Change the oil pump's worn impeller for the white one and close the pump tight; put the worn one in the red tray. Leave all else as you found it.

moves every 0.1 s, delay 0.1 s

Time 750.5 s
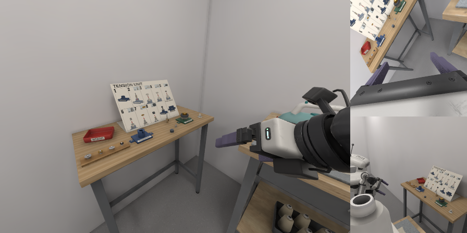C523 R539548310474567570594535501110e583592252 E474523

hold
R500499500
R500495500e500495500
R500490500e500490500
R500485500e500485500
R500481500e500481500
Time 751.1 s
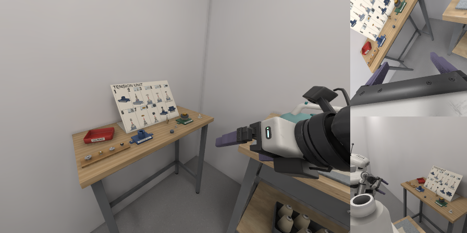C523 R539547310474567570594535501110e583591253 E474523

R500476500e500476501
R500475500e500475501
R500477500e500477500
R500478500e500478500
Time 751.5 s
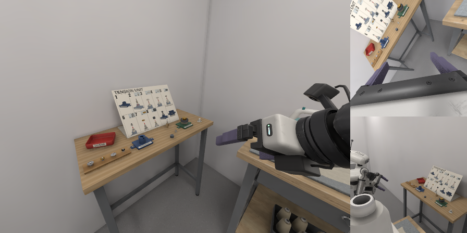C523 R539546310474567570594535501110e583590253 E474523

R500479500e500479500
R500480500e500481500
R500480500e500480500
R500481500e500481500
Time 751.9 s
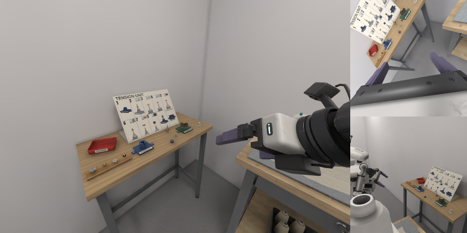C523 R539546310474567570594535501110e583591253 E474523

R500481500e500481500
R500481500e500481500
R500482500e500482500
R500484500e500484500
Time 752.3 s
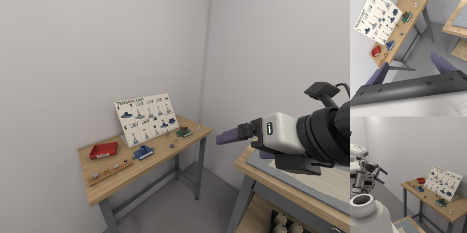C523 R539546310474567570594535501110e583590253 E474523

R500485500e500485500
R500485500e500485500
R500485500e499485499
R500481500e500482500
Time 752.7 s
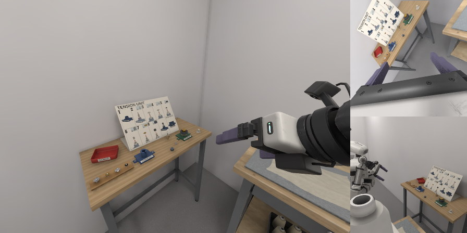C523 R539545310474567570594535501110e583589253 E474523

R500478500e500479500
R500478500e500478500
R500480500e500480500
R500479500e500479500
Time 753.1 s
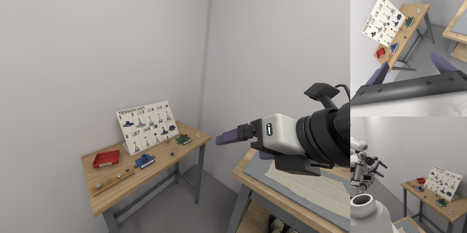C523 R539546310474567570594535501110e583590253 E474523

R500478500e500478500
R500480500e500480500
R500485500e500485499
R500489500e500489499
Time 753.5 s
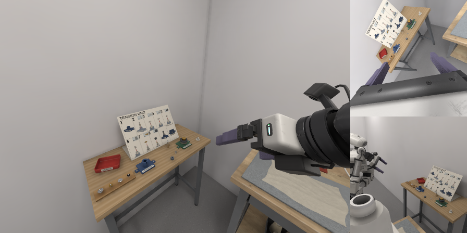C523 R539546310474567570594535501110e583590253 E474523

R500494500e500494499
hold
hold
hold
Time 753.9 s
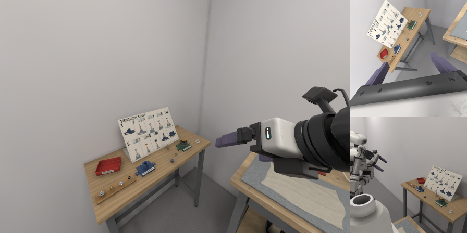C523 R539547310474567570594535501110e583592252 E474523

B503498497
B511494490
B522489481
B533483472
